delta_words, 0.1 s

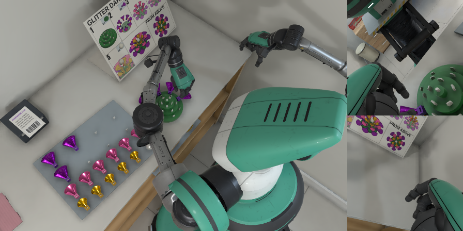R 362 905 714, 1 100 0, -59 1 81, 52, tips 15 1 125, 15 92 126, 6 43 74, -10 40 66, -22 39 59. L 102 1053 626, 4 100 2, -55 0 83, 10, tips 15 -29 124, 15 -65 125, 6 -43 73, -10 -40 65, -21 -39 59. Camera 1938, 7 89 44, 100 -8 0

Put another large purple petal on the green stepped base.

R right 0t501500499i500500500m500500500r500500501l500500500 L left 33 up 15 near 19 ccw 9 open 2t500502500i500499500m500500501r500500500l500500500
